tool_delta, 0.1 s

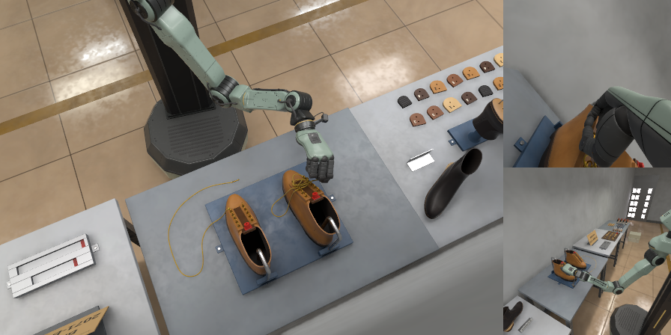R 194 1103 417, -2 70 -71, 38 -66 -66, 0, tips 22 48 128, 25 64 130, 8 53 85, -14 49 75. Camera 1236, -2 92 39, 100 2 0

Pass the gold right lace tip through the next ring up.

R506502485500500500501t501505498i501495497m500500496r500501497
